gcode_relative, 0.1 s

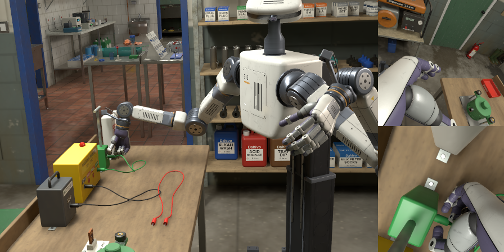R 528 -564 50, 60 50 -63, -34 -55 -76, 14, tips 17 26 106, 17 67 108, 6 43 73, -10 41 64, -22 39 56. L 326 492 426, 73 -44 -52, -46 -88 11, 96, tips 15 12 123, 21 -106 124, 4 -106 125, -13 -107 122, -28 -104 102. Base. Camera 949 1422 782, -36 -89 -29, -92 38 -4

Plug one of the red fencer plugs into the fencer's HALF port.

T1 G91 G1 X-12.4 Y-1.2 Z10.0 A0.0 B0.0 C0.0 S13.6
